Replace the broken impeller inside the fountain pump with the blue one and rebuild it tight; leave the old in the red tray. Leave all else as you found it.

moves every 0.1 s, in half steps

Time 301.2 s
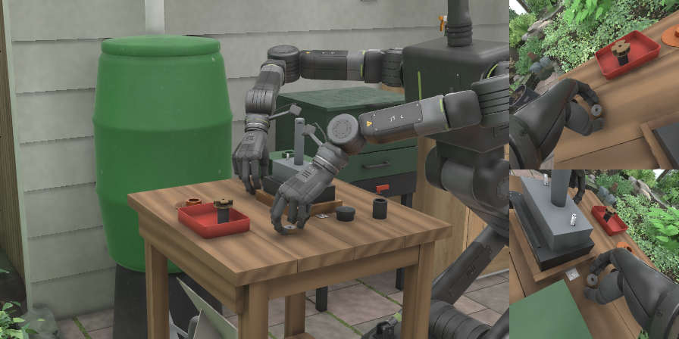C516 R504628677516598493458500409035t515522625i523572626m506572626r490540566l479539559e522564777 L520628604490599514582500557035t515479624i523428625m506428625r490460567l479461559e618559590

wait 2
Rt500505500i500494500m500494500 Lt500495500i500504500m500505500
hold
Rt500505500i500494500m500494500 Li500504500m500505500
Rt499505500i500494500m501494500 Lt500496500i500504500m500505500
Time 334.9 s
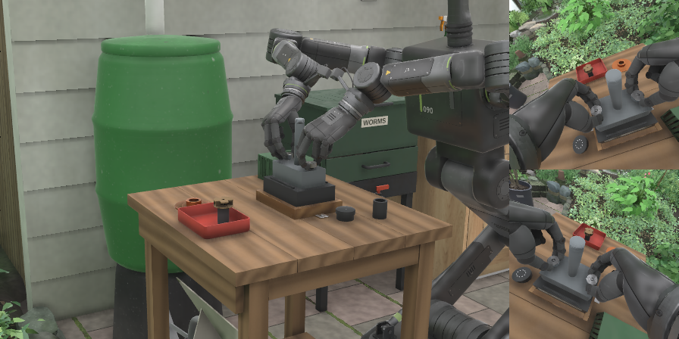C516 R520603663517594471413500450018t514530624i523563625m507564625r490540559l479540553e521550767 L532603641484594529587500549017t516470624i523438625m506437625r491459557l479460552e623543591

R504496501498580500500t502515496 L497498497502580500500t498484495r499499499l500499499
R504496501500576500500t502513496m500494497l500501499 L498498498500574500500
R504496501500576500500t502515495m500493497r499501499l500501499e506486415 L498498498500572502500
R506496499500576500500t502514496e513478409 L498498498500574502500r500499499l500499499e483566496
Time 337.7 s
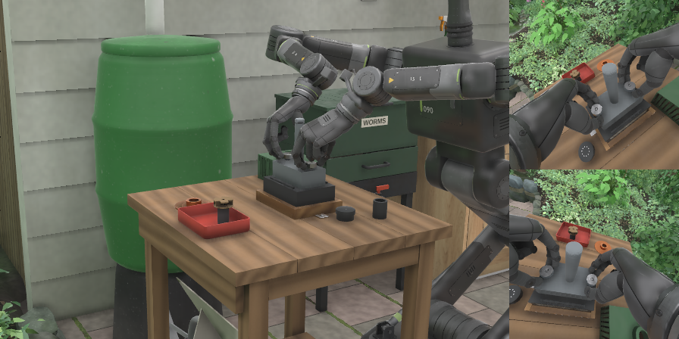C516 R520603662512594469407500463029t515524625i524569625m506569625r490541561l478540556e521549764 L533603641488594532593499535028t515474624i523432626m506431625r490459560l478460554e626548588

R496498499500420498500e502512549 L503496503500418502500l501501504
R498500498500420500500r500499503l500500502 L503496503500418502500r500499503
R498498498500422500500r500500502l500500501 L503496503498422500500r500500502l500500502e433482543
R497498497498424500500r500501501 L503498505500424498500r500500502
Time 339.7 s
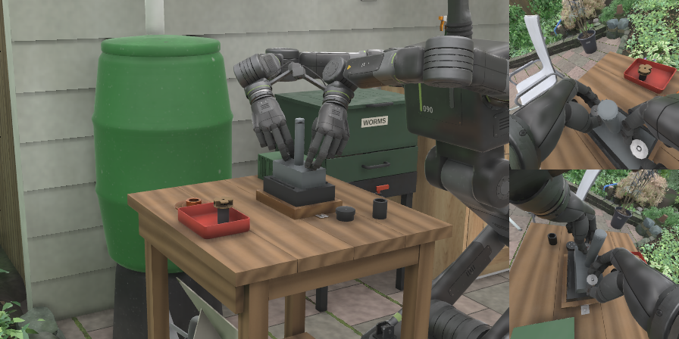C516 R520603662534594501503500400020t515529624i524563625m506565625r490540566l479539559e520562761 L532603641466594499498500600019t516471624i524438626m506436625r490459566l479461559e598543610

R501498504500554502500t502516496i499494498m500493497r500500497 L503496497500552500500t501483495i499508497m499508497e541494461
R501498506500566500500i499493498l501500497 L503496497500566500500r500500497l501500497
R501498506500572500500t501514496i499492498m500492497r500500497 L501496496500572500500i499508498r500500497e566500443
R503498505500574500500r500500497l501501498 L501496496500576502500l501500497
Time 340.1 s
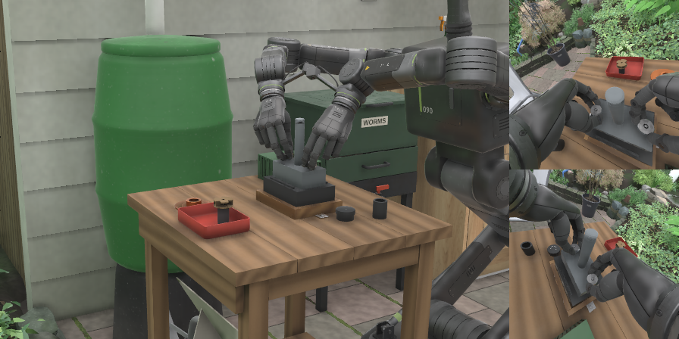C516 R520603663532594489468500405017t515532624i524563625m506565625r490540563l479539557e521555769 L532603641468594511532500595017t517469624i524438625m506436625r490460562l479461556e608542600

R503498505500574500500m499491497r500500497l500500498e506468511 L501496496500576502500r500500497
R505498503500576500500r500500497l500500498 L499496496500576500500
R505498503500582500500 L499498496500580500500t499485495r500499497l500500498e562514462
R505498503500584502500r500501497l500501498 L500498498500582500500
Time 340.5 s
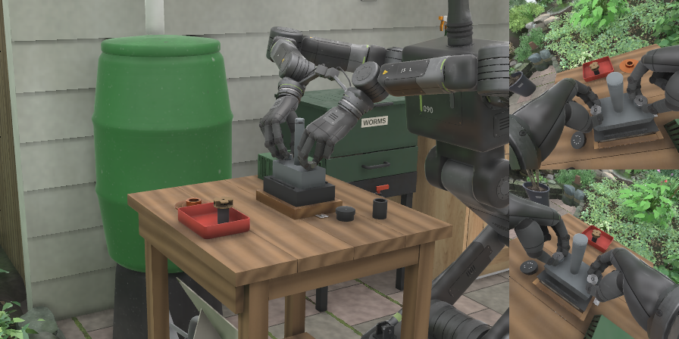C516 R520603662523594475426500433017t515532624i524562625m506565625r491540559l479540554e522549769 L532603641478594525575500566017t516469624i524439625m506437625r490460559l480461554e621545591

R503498503500582502500 L500498498502582500500
R503496503500580500500 L498498498502578500500r499499498l500499499
R503496503498576500500m500492497r499501499l500501499 L498498498502574502500
R505496503500574500500 L496496499500574502500
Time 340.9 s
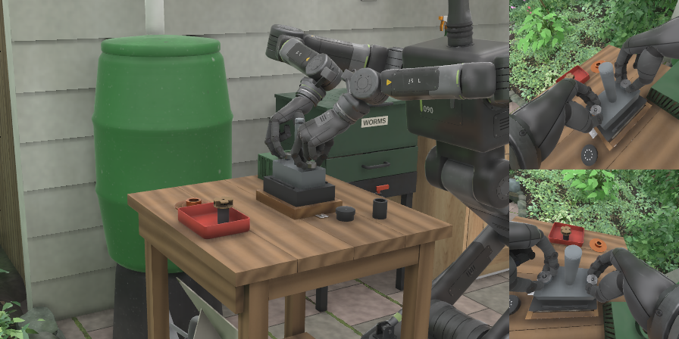C516 R520603662504594466401500488017t515531624i524562625m506564625r490541557l479541552e521547757 L532603641497594534599499511017t516469624i524438626m506436625r490458556l479460552e626549588

R505496503500574500500e510490414 L496496499500574500500t499486496r500498499l500499499e480560500
R505496503500576500500t500515495r500502499l500501499e516482413 L496498501500574500500
R505496503500572500500 L498498500502570500500
R505496503500560500500e518496431 L498496502502562502500
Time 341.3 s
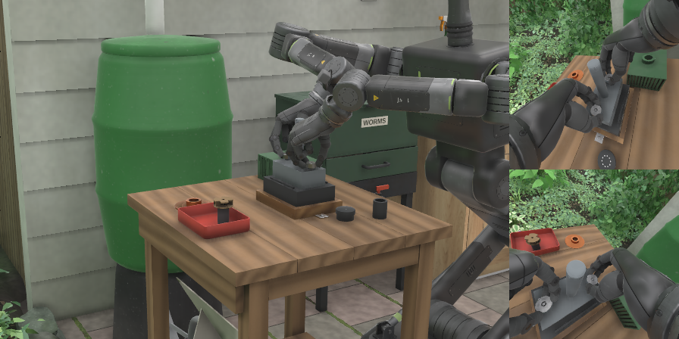C516 R520603662487594468407500538017t515531624i524562625m506564625r490543556l478542551e524545741 L532603641513594531593499463017t516469624i524439626m506437625r490457556l478459551e621559589

R503496503500546500500 L498496502502548502500
R503496503500532500500 L500496502500534500500
L500496502
hold
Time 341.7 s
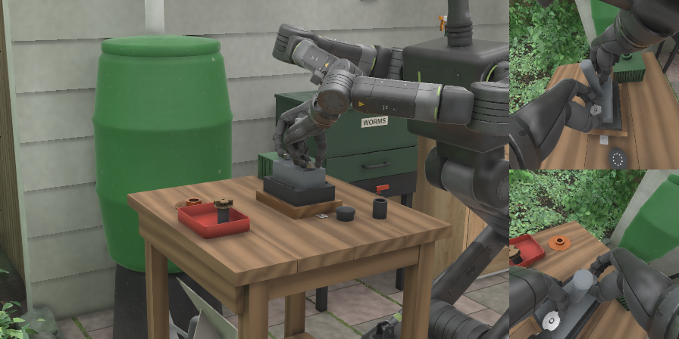C516 R520603662480594472419500559017t515531624i524562625m506564625r490543556l478542551e526546733 L532603641520594527581500441017t516469624i524439626m506437625r490457556l478459551e616562592

hold
Rt500509498i499496499m500496499 Lt499491497i499505498m500505498
R501496506500496500500t500502500i500499500m500499500 L500496502500498500500t500499500i500501500m500501500
R501496506500488500500t500499500i500501500m500501500 L502496502500488500500t500501500i500499500m500499500
R501498504500476500500t500499500i500501500m500501500 L502498500500476500500t500501500i500498500m500498500
R499498504500458500500t500499500i500502500m500502500e490492541 L504498499500460500500t500502500i500498500m500498500
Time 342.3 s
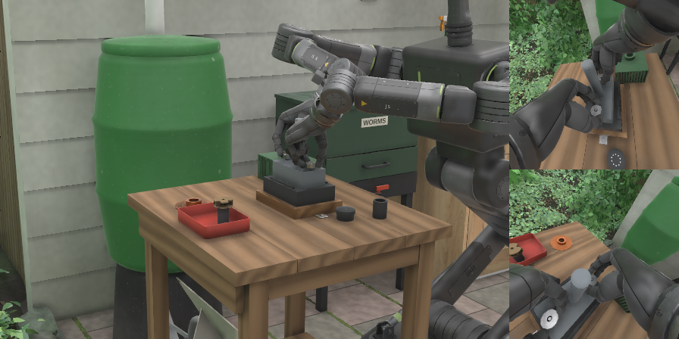C516 R520603662481594471417500555021t515529624i524563625m506565625r490543556l478542551e525545735 L532603641518594529584500445020t516471624i524437626m506435625r490457556l478459551e617562591

R497498505500444500500t500498500i500502500m500503500 L504498499500446500500t500502500i500498500m500498500e537470482
R497498505500432500500t499498500i500503500 L504498501500434500500t500503500i500497500m500497500
R497498505500426500500t499498499i500502500 L505498503500426500500t500502500i500497500
R497498503500424500500i500502500r500499501l500499501e488508588 L507498505500424500500m500499500
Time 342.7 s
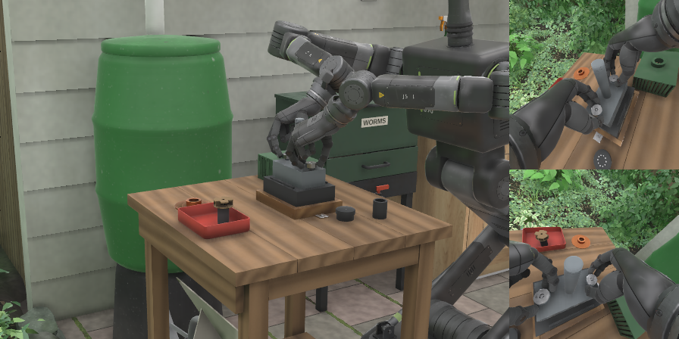C516 R520603663495594466401500513026t515526624i524566625m506568625r490543556l478542551e523545749 L532603641504594533599500487027t516474624i524433626m506432625r490457556l478459551e625555588

R496498501500426500500t500499500i500502500r500499502l500500503 L507498505500426498500i500497500r500501502l500501502e510470500
R496498501500424500500r500498506l500499504 L505498503500424498500i500498500
R498498500500422498500i499501500r500499504l501498506 L502500502500420500500i499499500r500502504l500500503
R498498500500418498500r500497504l501497504e501516563 L502498502500416502500r500500503l500500503
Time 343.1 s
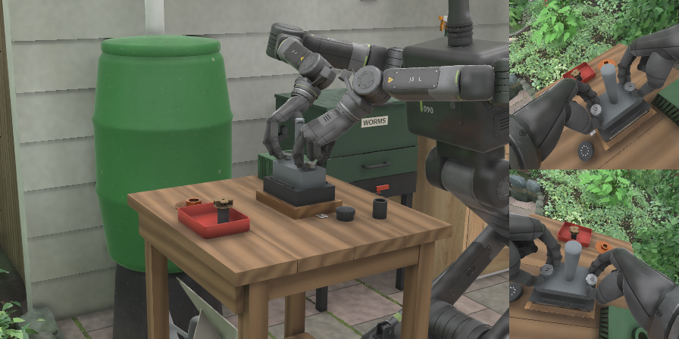C516 R520603663513594469408500461028t515525624i524568625m506568625r490541561l478541555e522547765 L533603641488594531593499538028t516474624i524431626m506432625r490458558l478460553e625549588

R498498498500418498500m500501500r500498503l501499503 L503496503500416502500r500500503
R498498498500420500500r500499503 L505496503500420500500r500500502
R497498497498424500500l500500501 L503496503500424500500r500501502l501500501
R497498497498426500500 L503498505500426500500t499501500r500501503l501501503
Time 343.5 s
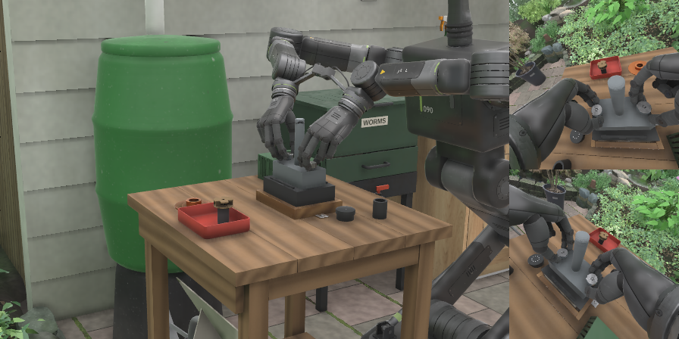C516 R520603663526594479436501423028t515525624i523568625m506568625r490539564l479539558e522551771 L533603641474594522564500577028t516474624i524431626m506431625r490458561l478460555e615547594

R499498496500426500500r500501501 L503498505500424500500m501500500r500501503e428488556
R502498498500426500500 L503498505500426500500r500501503l500501502e431480562
R503498497498430500500 L503498503500432500500l500500502
R505498497498438500500r500500501 L503498503500442498500
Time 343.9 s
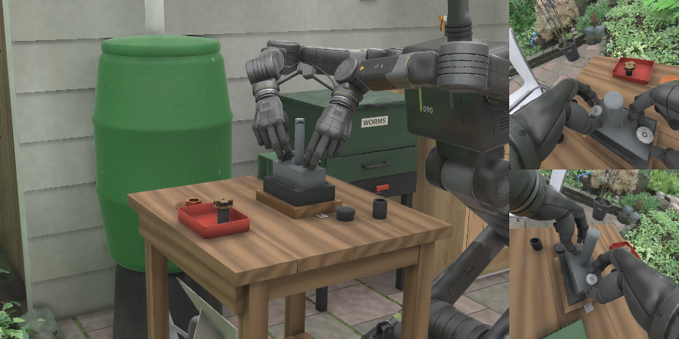C516 R519603663534594494480501402028t515525624i523568625m506569625r490540565l478539559e520559765 L532603641466594506519500598029t515475624i524431626m507431625r490460565l478461558e602545605

R505496497498452500500l500500501 L503498503500454498500r500500501e462500541
R503496497500468500500 L502498502500468500500
R504498499500484500500 L502498502500484500500
hold
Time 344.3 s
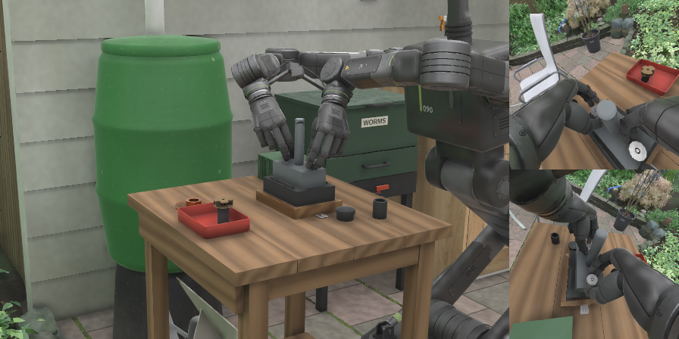C516 R520603662534594503510500400029t515525624i523568625m506569625r490540566l478539559e520562759 L532603641466594496491500600029t515475624i524431626m507431625r490460566l478461560e596545611

R502498502
hold
Rt500501500i500499500m500499500 Lt500499500i500503500m500502500
Rt500505500i500495500m500495500 Lt500496500i500507500m500505500
R502496500500502502500 L504498499m500505500
